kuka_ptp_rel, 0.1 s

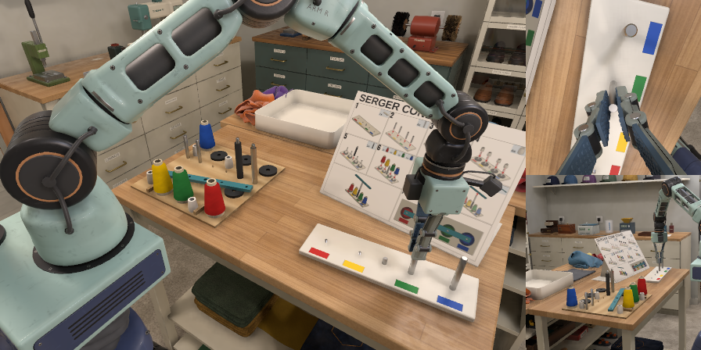R joints 32 53 -22 78 22 53 -1, 447 -424 90, 1 0 -100, -85 -53 -1, 11. Torso joints 409. Base. Camera -137 -479 597, 67 50 -54, 58 -81 -3

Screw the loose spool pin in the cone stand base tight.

PTP_REL {A1 -1.31, A2 0.43, A3 -2.33, A4 0.30, A5 2.57, A6 0.30, A7 10.38}
GRIP(6.8)
